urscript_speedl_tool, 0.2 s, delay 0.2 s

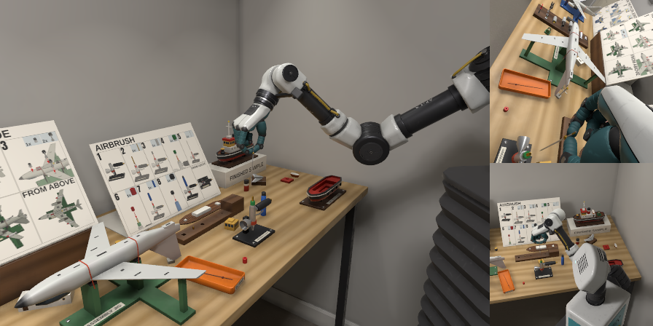R 16 280 939, 0 100 0, -79 0 -61, 0, tips 18 37 107, 20 52 108, 7 44 67, -10 42 59, -22 40 54. Base. Camera 538, 0 31 95, 100 0 0

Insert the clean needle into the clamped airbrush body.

speedl(in_tool([0.000, 0.002, 0.004, 0.00, 0.00, 0.00]), a=5)
rq_move(255)
set_thumb([0.000, 0.000, 0.000])
set_index([0.000, 0.000, 0.000])
set_middle([0.000, 0.000, 0.000])
set_ring([0.000, 0.000, 0.006])
set_little([0.000, 0.000, 0.000])
set_base([0.000, 0.000, 0.00])
